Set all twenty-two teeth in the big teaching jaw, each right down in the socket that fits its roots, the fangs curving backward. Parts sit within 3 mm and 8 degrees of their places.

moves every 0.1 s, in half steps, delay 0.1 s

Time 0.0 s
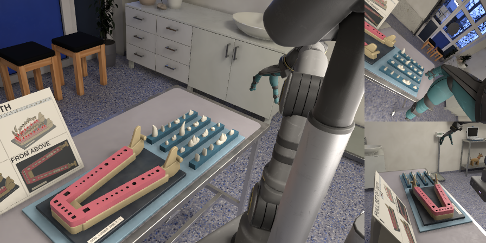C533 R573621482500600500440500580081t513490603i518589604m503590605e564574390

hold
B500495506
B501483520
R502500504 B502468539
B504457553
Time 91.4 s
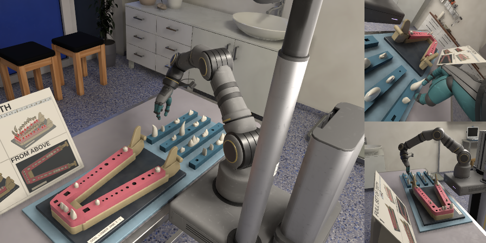C533 R492675527500600499436499423014t513521604i513558605m505537562e531598482

hold
hold
hold
hold
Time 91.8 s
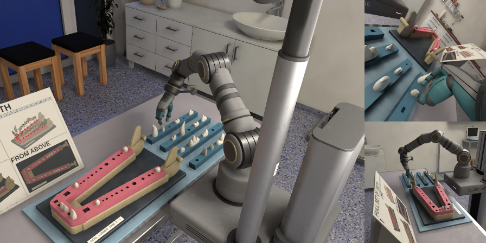C533 R494681529500600500436500423014t513521604i513558605m505537562e531601484

hold
hold
hold
R498500498
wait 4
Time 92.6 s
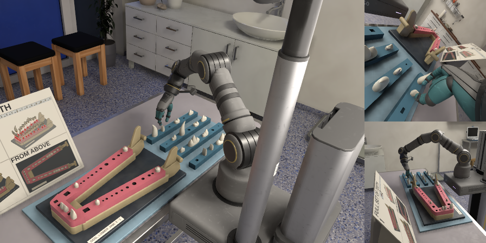C533 R493681528500600500436500423014t513521604i513558605m505537562e531601484

R498516502
R498534500
R498544500
R498542500t500503500i500498500
R498530500t500505500i500496500
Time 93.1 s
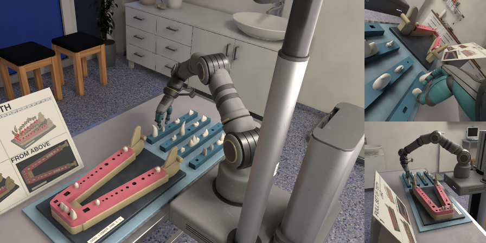C533 R493686528500600500436500423014t513521604i513558605m505537562e530603485

R498518502
R500508500t500504500i500496500
Rt500504500i500496500
Rt500504500i500496500
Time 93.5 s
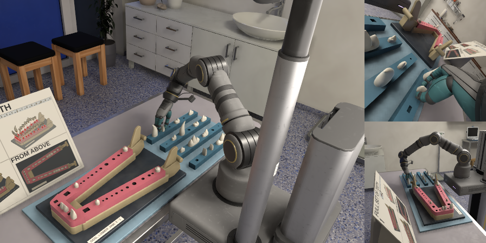C533 R493690529500600500436500423007t513525604i513554605m505537562e530605486

Rt500504500i500496500
Rt500499500
Rt500503499i500497499
Rt501506498i501495498m500500497
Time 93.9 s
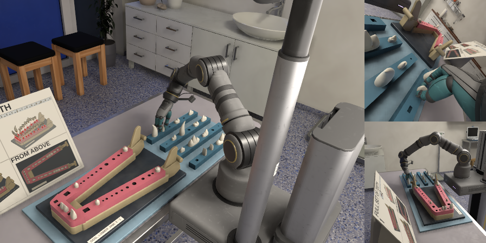C533 R493690529500600500436500423004t513528605i513551606m505537562e530605486

hold
Rt500508498i501495498
Rt500507498m500500497
R500490500i501494498
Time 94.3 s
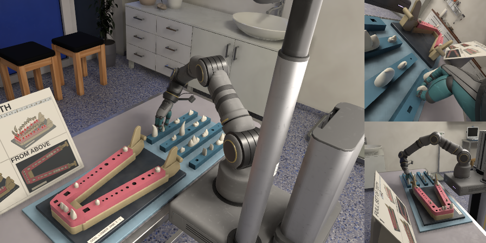C533 R493690529500600500436500423003t513528604i513550605m505537560e530605486

R500470500m500500497
R500442500m500500497
R498412496
R490388483e504448461
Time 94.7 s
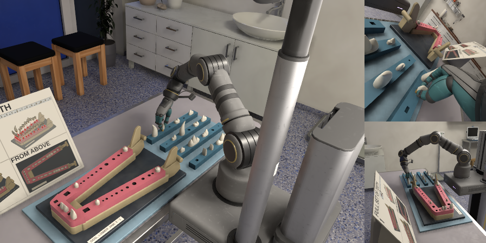C533 R493686529500600500436500423002t513529604i514551605m506537556e530603485

R475372459e502436443
R460374430
R443390402
R430414381
